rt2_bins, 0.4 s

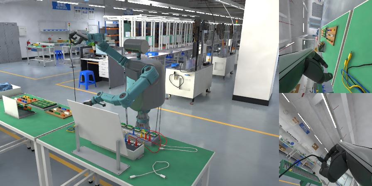R 610 -13 722, 82 0 -57, 57 0 82, 1, tips 18 35 107, 19 56 108, 6 45 63. L 555 -30 140, 63 13 -77, -37 92 -15, 11, tips 15 -28 124, 15 -66 125, 6 -43 74. Base. Camera 866 1758 832, -41 -87 -28, -90 43 1

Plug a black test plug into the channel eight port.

0 128 128 107 128 128 128 254 128 128 128 128 128 128 128 128 128 131 132 153 135 142 185 218 128 128 128 128 128 128 128 128 128 128 128 128
